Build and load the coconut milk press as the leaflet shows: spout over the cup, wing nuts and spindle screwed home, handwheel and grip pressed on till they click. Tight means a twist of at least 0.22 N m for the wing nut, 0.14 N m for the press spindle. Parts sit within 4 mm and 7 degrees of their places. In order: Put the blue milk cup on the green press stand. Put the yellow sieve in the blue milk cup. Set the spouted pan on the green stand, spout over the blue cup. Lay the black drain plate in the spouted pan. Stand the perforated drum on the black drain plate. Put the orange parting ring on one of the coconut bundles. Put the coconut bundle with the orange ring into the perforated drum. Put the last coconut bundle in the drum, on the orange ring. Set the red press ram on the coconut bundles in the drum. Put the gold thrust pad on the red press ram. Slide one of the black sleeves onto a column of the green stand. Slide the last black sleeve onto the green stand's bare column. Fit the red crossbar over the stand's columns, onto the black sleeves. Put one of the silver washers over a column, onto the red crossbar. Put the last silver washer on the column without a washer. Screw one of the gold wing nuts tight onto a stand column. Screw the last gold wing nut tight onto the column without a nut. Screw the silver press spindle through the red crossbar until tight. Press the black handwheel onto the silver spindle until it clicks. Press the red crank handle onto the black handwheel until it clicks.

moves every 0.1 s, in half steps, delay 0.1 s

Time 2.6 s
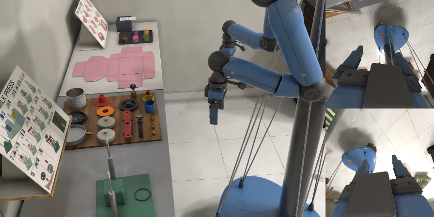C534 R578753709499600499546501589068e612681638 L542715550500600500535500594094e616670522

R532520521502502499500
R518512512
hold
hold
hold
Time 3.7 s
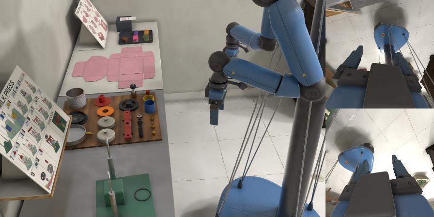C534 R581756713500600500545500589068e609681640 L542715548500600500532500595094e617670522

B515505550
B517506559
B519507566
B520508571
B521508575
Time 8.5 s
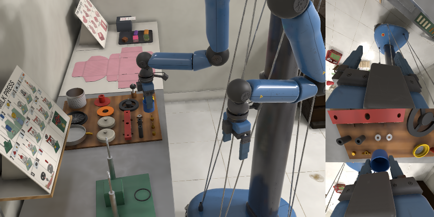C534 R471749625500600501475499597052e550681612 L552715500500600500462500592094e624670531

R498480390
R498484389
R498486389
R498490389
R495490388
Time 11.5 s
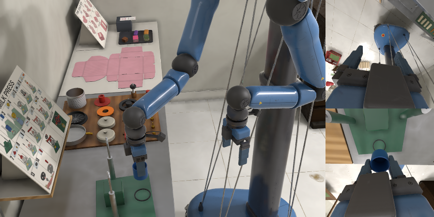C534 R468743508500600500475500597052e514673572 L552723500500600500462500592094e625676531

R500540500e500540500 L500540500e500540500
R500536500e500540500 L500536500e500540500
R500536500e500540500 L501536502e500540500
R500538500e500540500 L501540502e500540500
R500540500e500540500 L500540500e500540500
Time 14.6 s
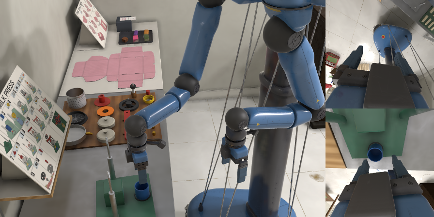C534 R468751514499600499472501596068e515695577 L552741500500600500462500592094e624696530

R503468607502490499500
R502482610502490499500
R502496611502490499500
R501506614502490499503
R501512614502490499500
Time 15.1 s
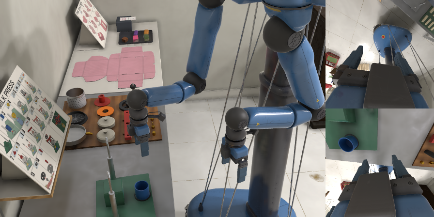C534 R468745543500600499463500593068e524704595 L552741500500600500462500592094e624696531

R501514614502490499500
R500518612502490499500
R500518612500490500500
R500518612501490502500
R500518612503490501500
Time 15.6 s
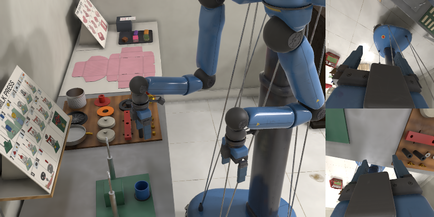C534 R468749573500600499454501589071e536707609 L552741500500600500462500592094e624696531

R500518612502490499500
R500518612502490499500
R500518612503490501500
R500518612503490501500
R500516612503490501500
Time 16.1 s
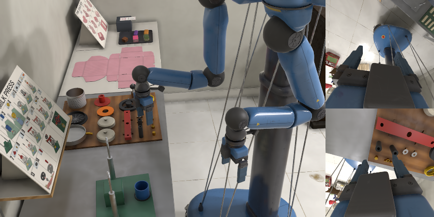C534 R468753604500600499446501584071e546707614 L552741500500600500462500592094e624696531

R501516614503490501500
R501516614502490499500
R500516612502490499500
R500516612503490501500
R499516615503490501500
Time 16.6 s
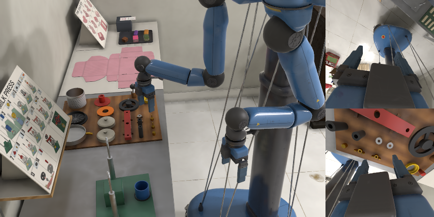C534 R469758634500600499438501578071e546707612 L552741500500600500462500592094e624696531

R499516615502490499500
R500516612502490499500
R500514601502492499500
R501512586504494500500
R500510565504494500500
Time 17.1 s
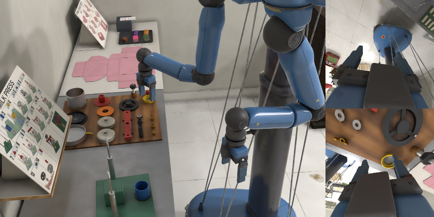C534 R469762663500600499431501573071e536707618 L552741500500600500462500592094e624696531

R500510541502496499500
R500504522
R500502506
hold
hold
hold
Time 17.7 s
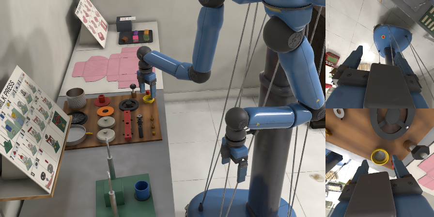C534 R469763670500600500430500571071e532707621 L552741500500600500462500592094e624696530

R501518502
R501534502
R501532502
R501522502
R500514500
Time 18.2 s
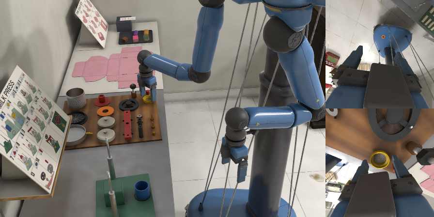C534 R469769671500600500430500571071e532707621 L552741500500600500462500592094e624696530

R500508500
hold
R500502500
R500502500500500500475
hold
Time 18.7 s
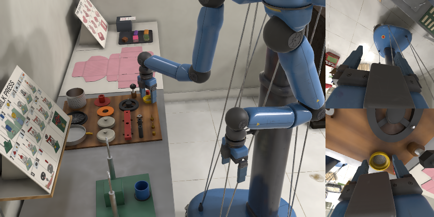C534 R469771671500600500430500571071e532706622 L552741500500600500462500592094e624696530

hold
hold
hold
hold
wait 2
R501484493
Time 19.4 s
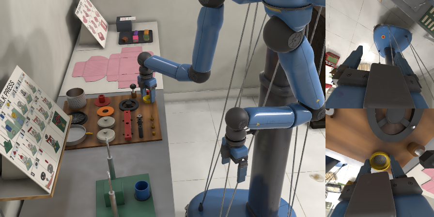C534 R469771671500600500430500571056e532706622 L552741500500600500462500592094e624696530

R501470482
R506466452
R509466421
R511468405
R512472398
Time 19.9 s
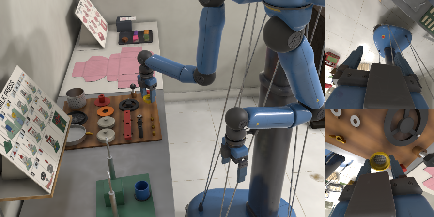C534 R470763658500600501430499571056e537707617 L552741500500600500462500592094e624696530

R512476396
R511478394
R509480395
R509480395
R509482395
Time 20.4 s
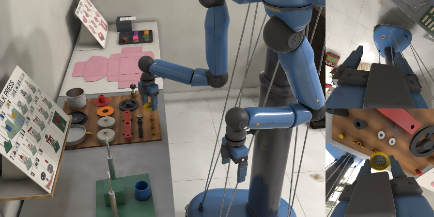C534 R473757630500600501430499571056e550707611 L552741500500600500462500592094e624696530

R508484393
R506486392
R502488393
R499490392
R499492392
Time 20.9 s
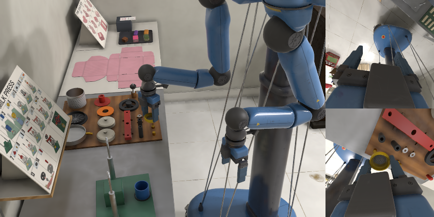C534 R475753601500600501430499571056e553707615 L552741500500600500462500592094e624696530

R497496391
R492498391
R490500392
R490500392
R490502392
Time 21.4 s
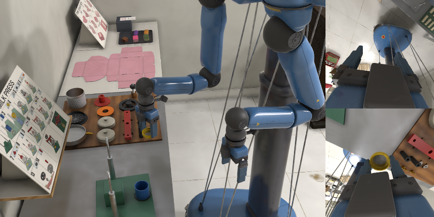C534 R473752571500600501430499571056e542708613 L552741500500600500462500592094e624696530

R490502392
R490502390
R490502390
R490502392
R488502392
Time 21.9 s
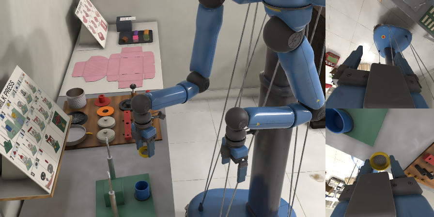C534 R471753542500600501430500571056e528705599 L552741500500600500462500592094e624696530

R488502392
R491504393
R491504404
R493502421
R495502446
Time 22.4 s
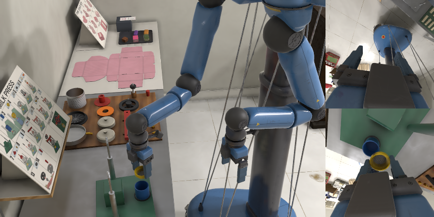C534 R468754515500600501430500571056e517697580 L552741500500600500462500592094e624696530

R497504467
R498504484
hold
R499500498
hold
hold
